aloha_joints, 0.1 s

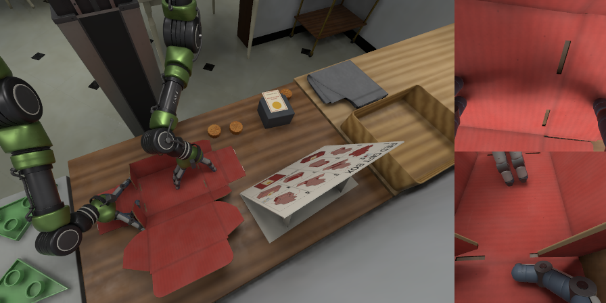R joints 10 17 40 32 -108 -35, 425 -116 17, 5 78 -62, 100 -2 5, 126, tips 0 -104 126, 12 102 129, -12 -11 130. L joints -35 -3 81 -38 -92 -47, 411 90 17, 23 -2 -97, 1 100 -2, 126, tips 0 75 145, 12 -75 146, -12 -74 147. Torso joints 760. Base. Camera 700 57 736, -41 23 -88, 43 90 3
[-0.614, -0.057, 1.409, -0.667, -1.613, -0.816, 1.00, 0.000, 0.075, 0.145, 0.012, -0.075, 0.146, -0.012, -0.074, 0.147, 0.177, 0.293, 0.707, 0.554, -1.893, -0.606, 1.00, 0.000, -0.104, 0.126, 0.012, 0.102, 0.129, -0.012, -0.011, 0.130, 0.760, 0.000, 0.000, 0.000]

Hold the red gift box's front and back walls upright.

[-0.620, -0.040, 1.341, -0.662, -1.577, -0.780, 0.94, 0.000, 0.054, 0.151, 0.012, -0.065, 0.151, -0.012, -0.074, 0.147, 0.177, 0.232, 0.802, 0.556, -1.930, -0.587, 1.00, 0.000, -0.104, 0.126, 0.012, 0.109, 0.123, -0.012, -0.011, 0.130, 0.759, 0.000, 0.000, 0.000]
